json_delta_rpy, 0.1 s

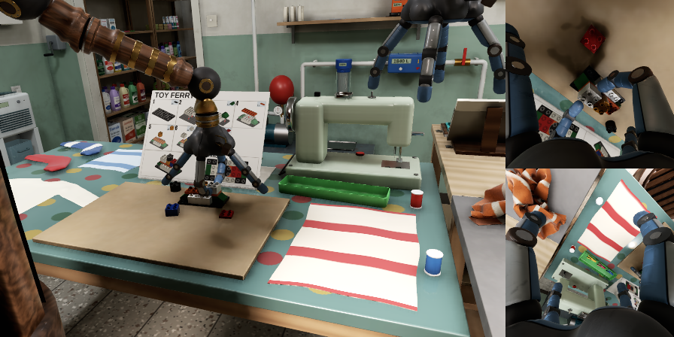R 648 -363 1102, 0 0 -100, 0 100 0, 195, tips 0 -110 179, 109 0 179, 0 109 179, -109 0 179. L 604 144 809, 0 0 -100, -98 -22 0, 43, tips 0 32 163, 141 0 162, 0 -31 163, -142 0 161. Camera -168 -441 1225, 81 48 -35, 49 -87 -5

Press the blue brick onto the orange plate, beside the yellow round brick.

{}
